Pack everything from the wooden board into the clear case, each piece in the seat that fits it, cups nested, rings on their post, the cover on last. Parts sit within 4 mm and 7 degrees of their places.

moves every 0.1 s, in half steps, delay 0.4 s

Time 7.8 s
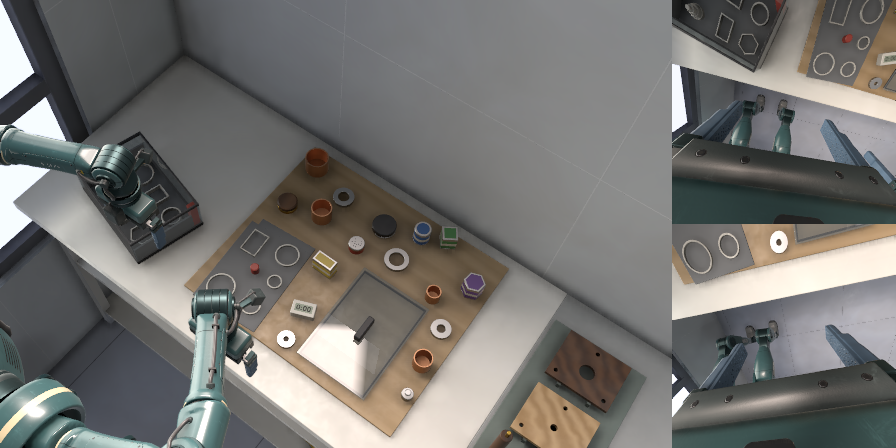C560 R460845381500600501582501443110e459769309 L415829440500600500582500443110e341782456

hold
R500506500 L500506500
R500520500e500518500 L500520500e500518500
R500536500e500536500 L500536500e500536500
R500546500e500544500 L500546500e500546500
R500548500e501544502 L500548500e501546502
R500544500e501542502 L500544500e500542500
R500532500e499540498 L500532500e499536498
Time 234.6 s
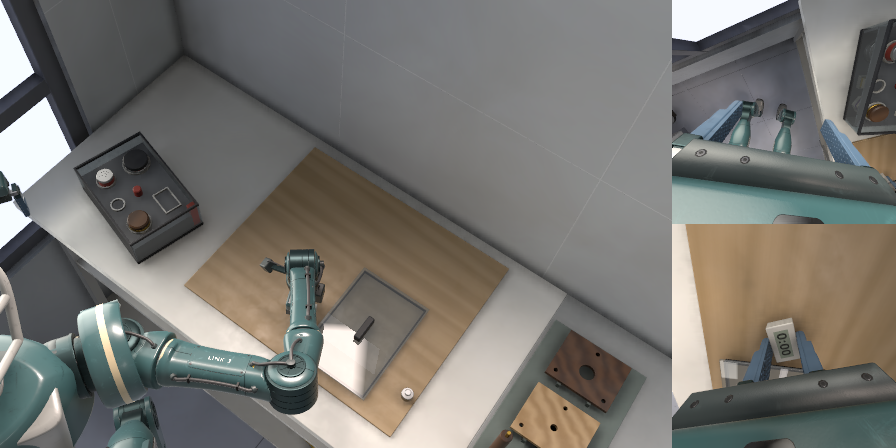C560 R494893427500600500521500598033e493810356 L338843453500600500593500536110e284796401

R438448548498514501500
R427464558498516501500
R420476563500518500500
R418480564500520500500e507516578
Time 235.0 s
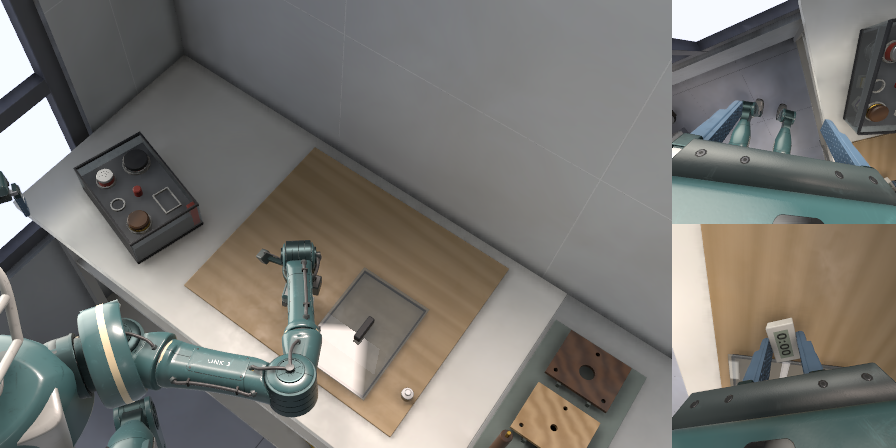C560 R492886429500600500523499597033e493811355 L338843453500600500593500536110e284796401

R418482564500520500500e504522581
R419482565501520502500e498522587
R417480566501520502500
R419480565500518500500
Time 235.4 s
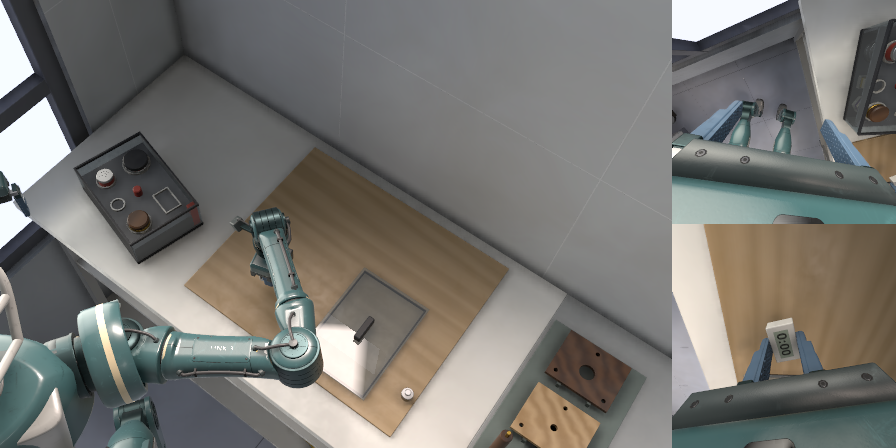C560 R475876442501600500536500593033e495810367 L338843453500600500593500536110e284796401

R419482565502518499500
R421482565502520499500
R421480565500520500500
R419480565500518500500
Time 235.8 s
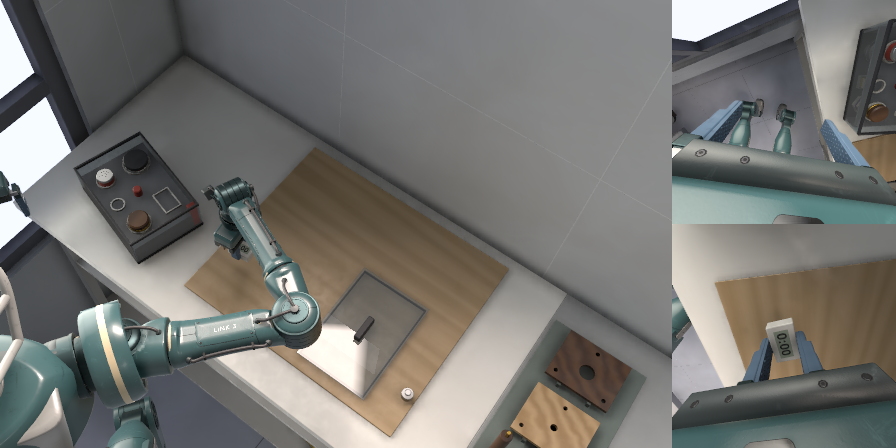C560 R457872455500600500550500587033e495815386 L338843453500600500593500536110e284796401

R418482564500518500500e448514589
R420482563502520499500e441506583
R419488565502520499500e436502579
R421500565500518500500e431506572
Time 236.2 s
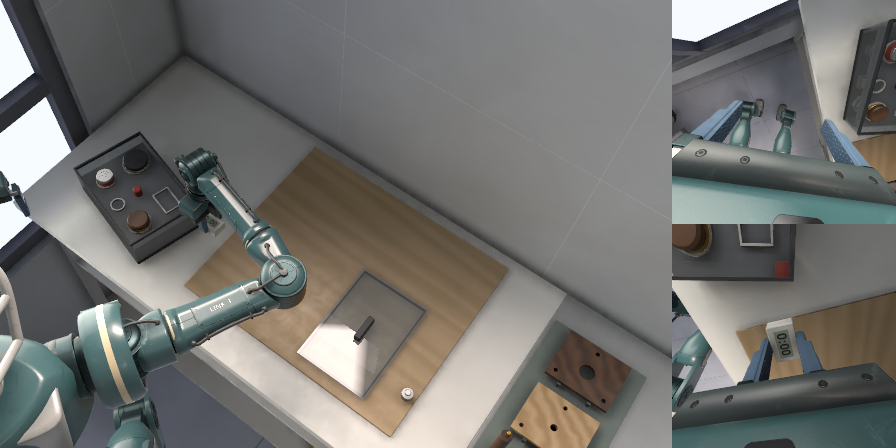C560 R439867469501600500562499579033e488820408 L338843453500600500593500536110e284796401

R432528555501516502500
R450554538503512501500
R475556521
R492544507
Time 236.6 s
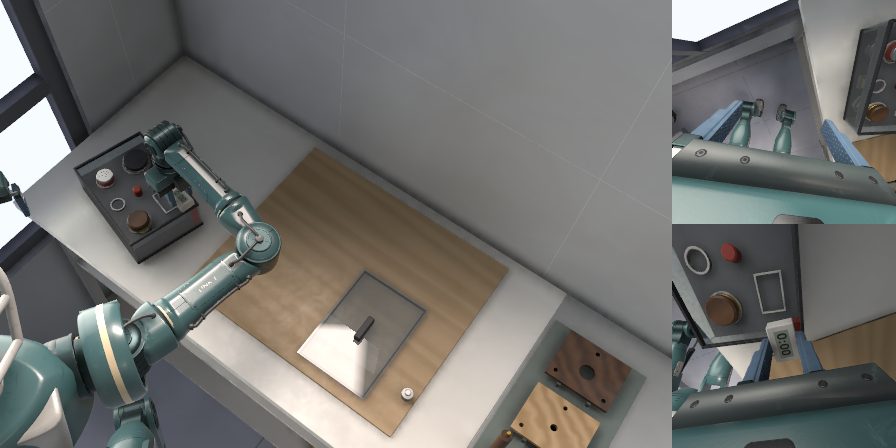C560 R422864483501600500572499569033e475822426 L338843453500600500593500536110e284796401

R500524500500500500500
hold
hold
hold
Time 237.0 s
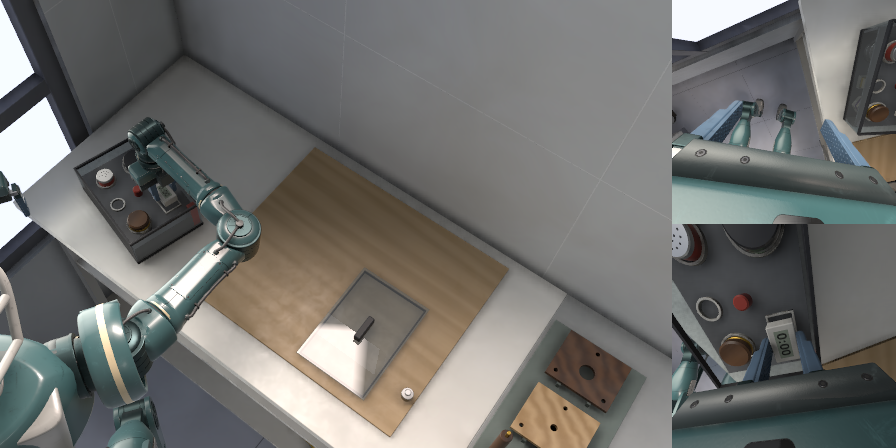C560 R412874490501600501577499564033e465825435 L338843453500600500593500536110e284796401

R500500500
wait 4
R500502500
R500504500
R500506500
R500510500
R500510500
R500510500
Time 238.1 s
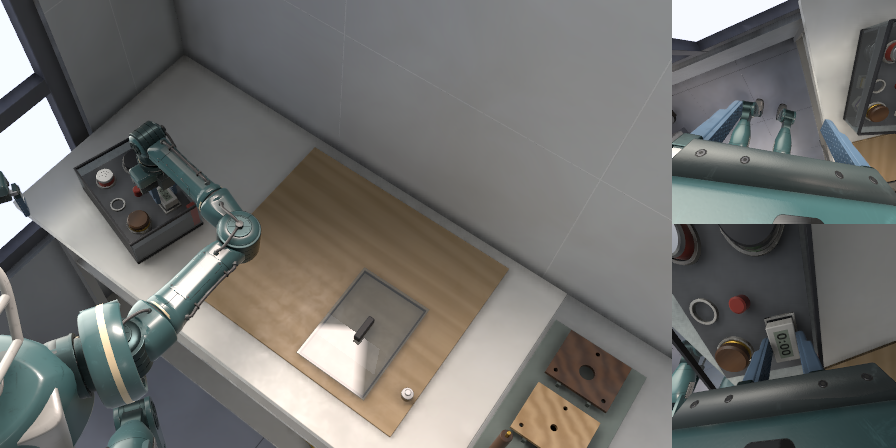C560 R412876490501600501577499564033e465826435 L338843453500600500593500536110e284796401

R500508500
hold
hold
R500502500500500500510
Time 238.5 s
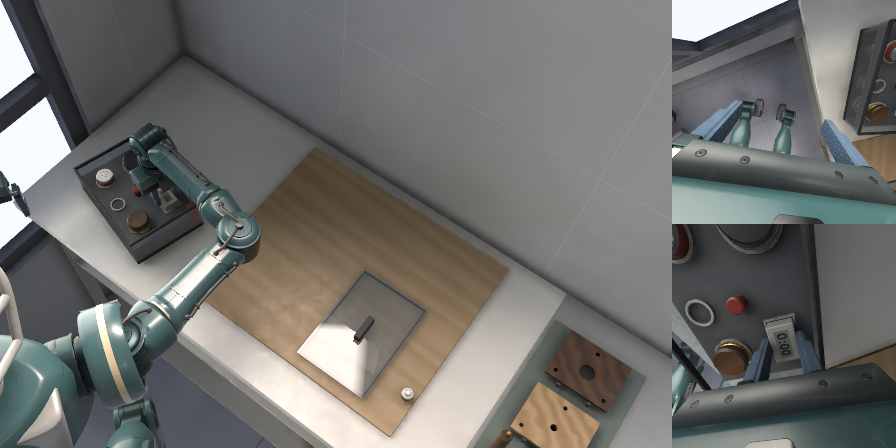C560 R412878490501600501577499564033e465827435 L338843453500600500593500536110e284796401

R500502500500500500506
hold
hold
hold
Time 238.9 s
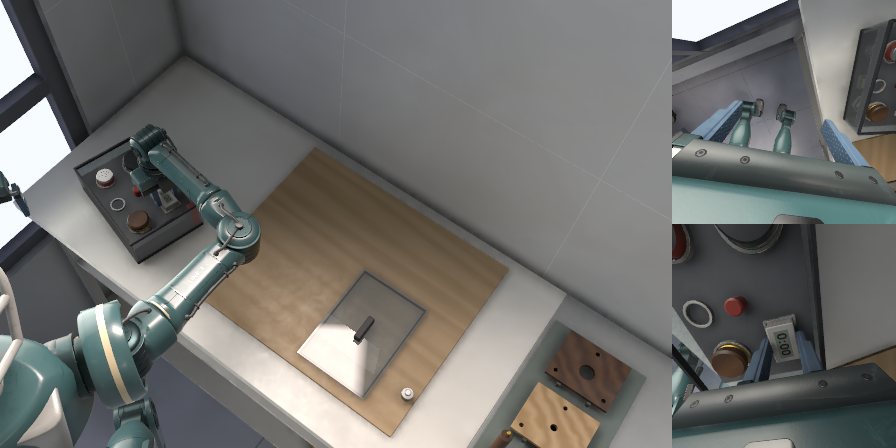C560 R412879490501600501577499564033e465827435 L338843453500600500593500536110e284796401

hold
R500488500
R504472499
R516456492500502500500
R534448482500506500503
R561460467500510500500
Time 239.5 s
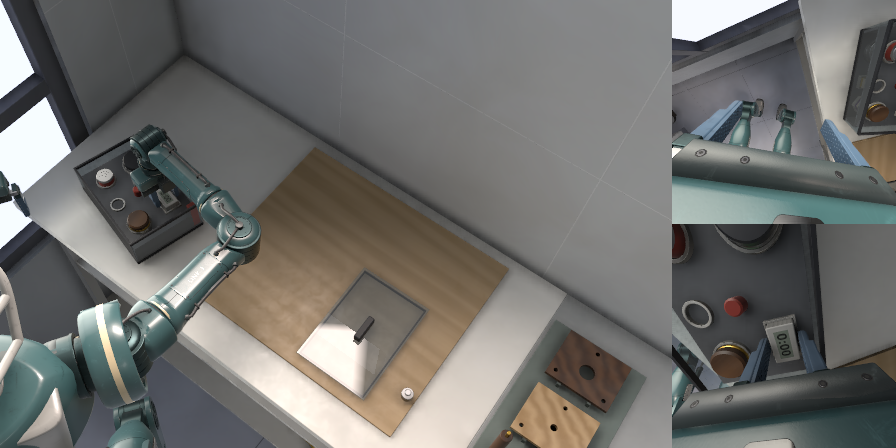C560 R412879490501600501577499564039e465827435 L338843453500600500593500536110e284796401

R582482455500512500500
R593496450498514501500
R595500449498516501500
R593504450500514500500
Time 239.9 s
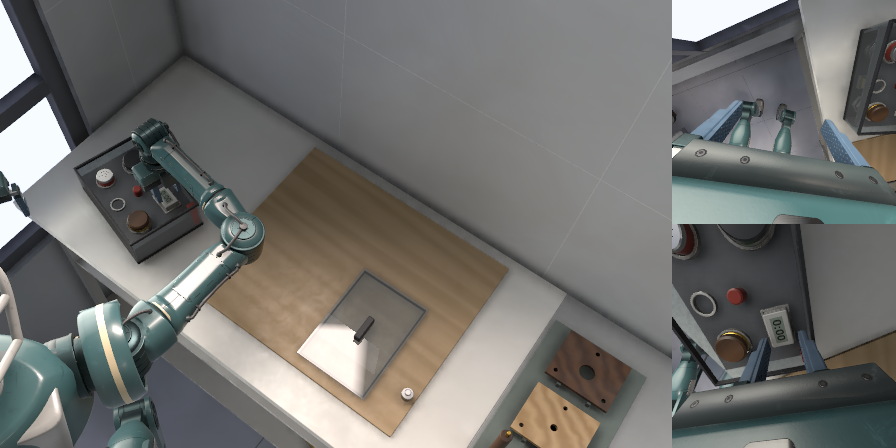C560 R415872489501600501578499563039e468825433 L338843453500600500593500536110e284796401

R592504448500514500500
R594504447500516500500
R593502445498516501500
R591502444497514499500
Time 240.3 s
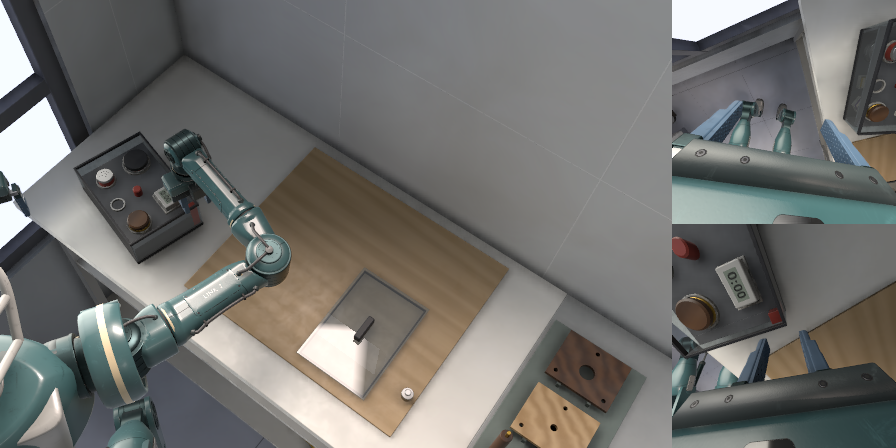C560 R435868478501600501585499553042e481822418 L338843453500600500593500536110e284796401

R588504441499514498500e523484418
R587504439500514500500
R586504437500516500500
R583504434500516500500
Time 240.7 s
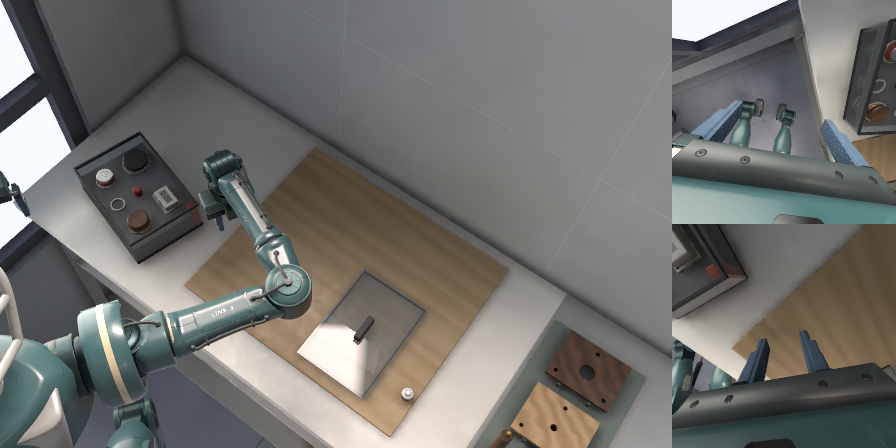C560 R456869467500600501590499543042e491818399 L338843453500600500593500536110e284796401

R583502432500514500500
R581502433500514500500
R580504431500516500500e493492430
R578502430499516498500e490494434
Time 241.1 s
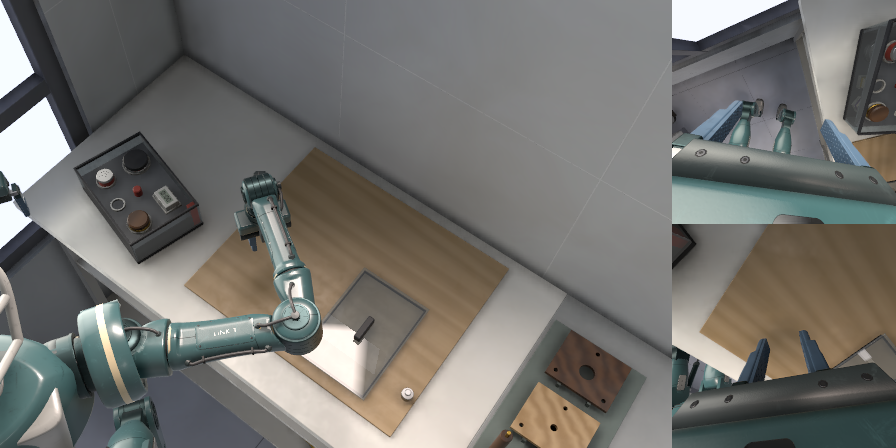C560 R473870456500600500594499535042e495814381 L338843453500600500593500536110e284796401

R578502425499514498500e488498432
R574504424498514501500
R574504424500516500500
R575504422500516500500
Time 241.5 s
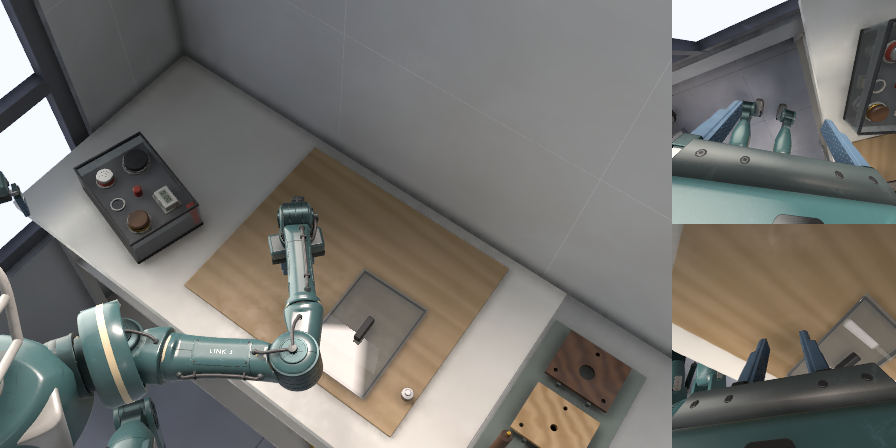C560 R493871440500600500597500522042e495810364 L338843453500600500593500536110e284796401

R572502421500514500500
R571502423499514498500
R572502421499514498500
R571504421500514500500
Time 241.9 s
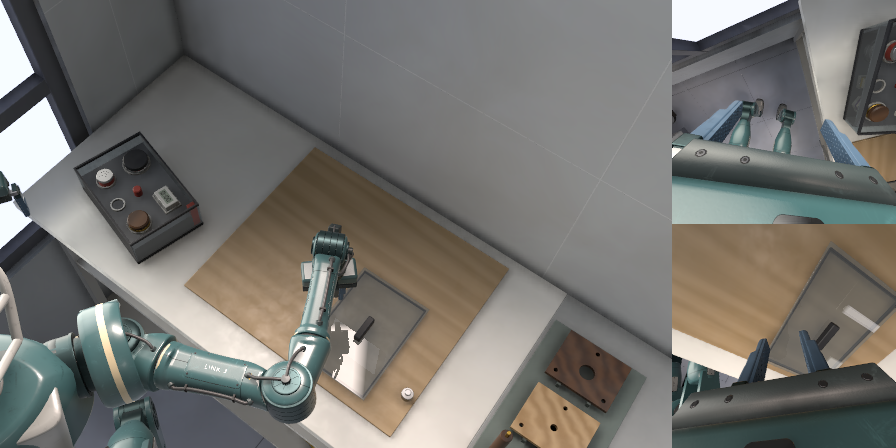C560 R510872424500600500599500511042e492810350 L338843453500600500593500536110e284796401

R572504419500516500500
R571504421500516500500
R571506421497516499500
R566516427497514499500
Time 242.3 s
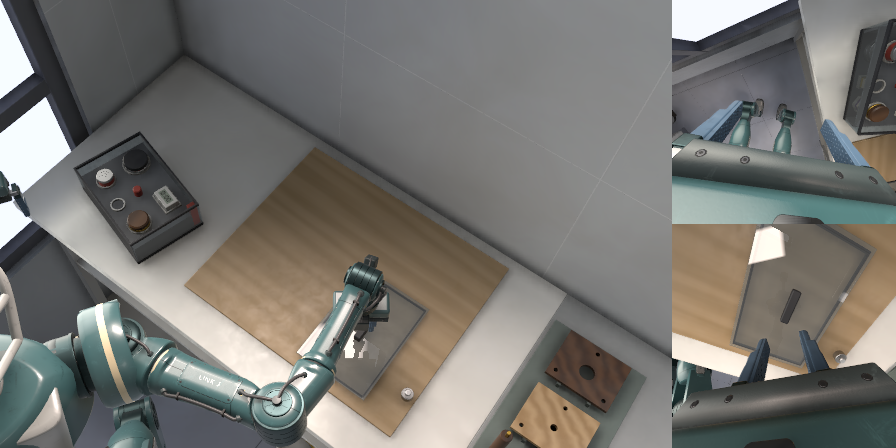C560 R526873407500600500600500500042e488809341 L338843453500600500593500536110e284796401

R560524435500512500500
R539532459500508500500
R517532482
R505520496
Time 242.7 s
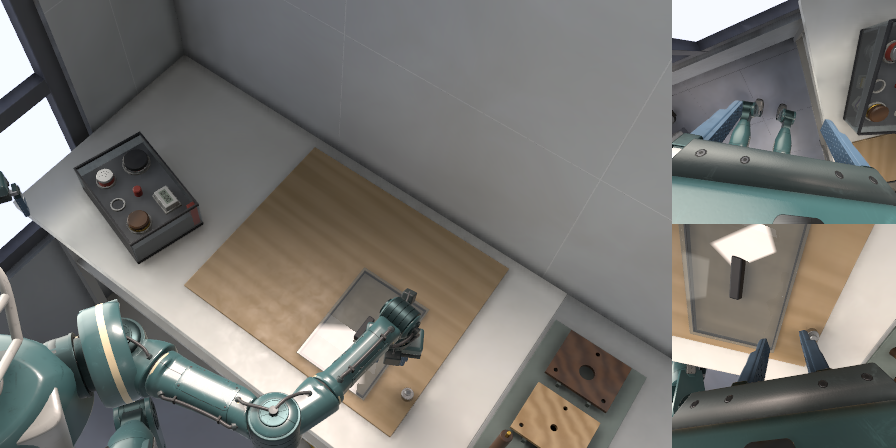C560 R542874390499600500599501488042e487811338 L338843453500600500593500536110e284796401

R502506499
hold
hold
hold
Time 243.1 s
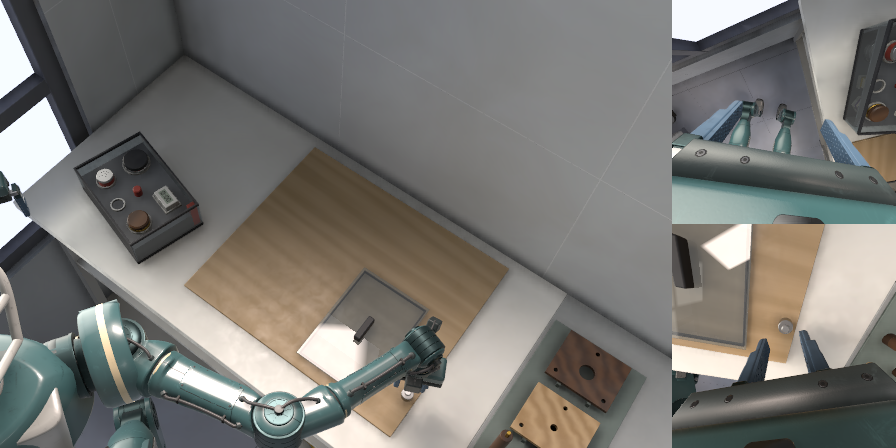C560 R551880380499600500598501482042e488815340 L338843453500600500593500536110e284796401

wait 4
R500510500
R500520500
R500534500
R500542500
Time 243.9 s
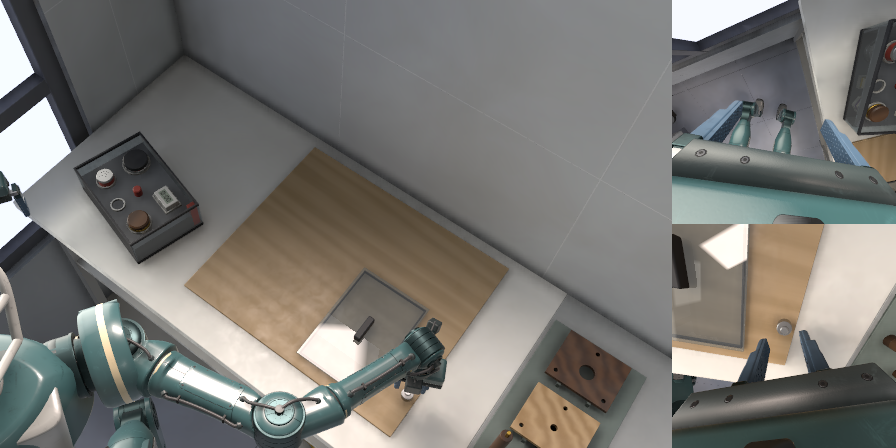C560 R551881380499600499598501482042e488815340 L338843453500600500593500536110e284796401

R500540500
R500530500
R500522500
R500516500
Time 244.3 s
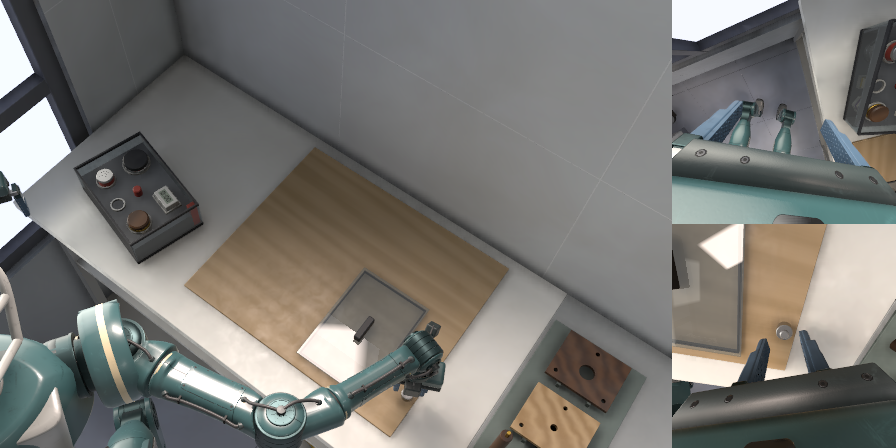C560 R551886380499600500598501482042e488818340 L338843453500600500593500536110e284796401

R500510500
hold
hold
R500498500500500500479
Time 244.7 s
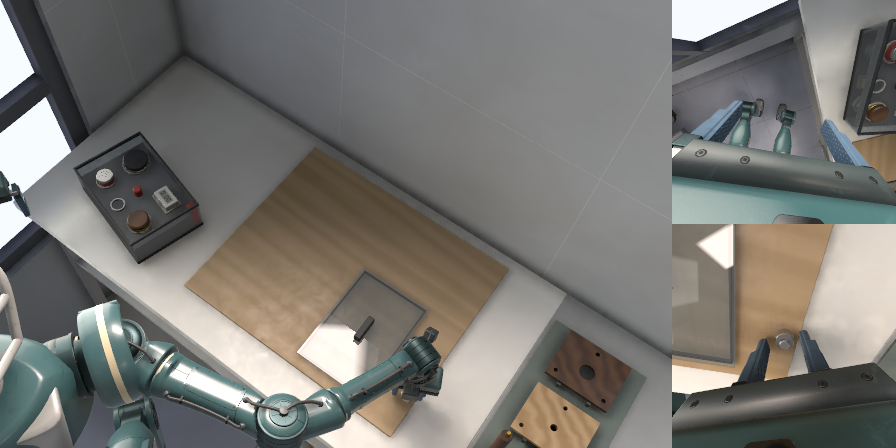C560 R551892380499600500598501482042e489821341 L338843453500600500593500536110e284796401

hold
R500500500
hold
hold
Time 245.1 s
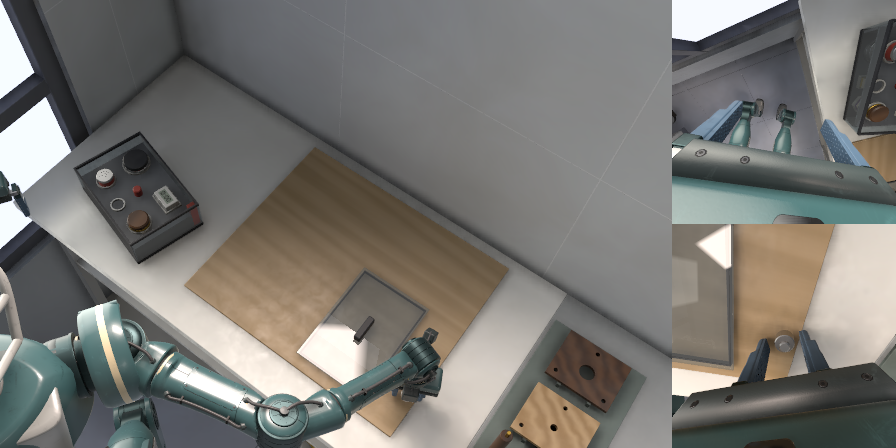C560 R551893380499600500598500482041e489822341 L338843453500600500593500536110e284796401

hold
R500484500
R496466506
R476452529
R453450554
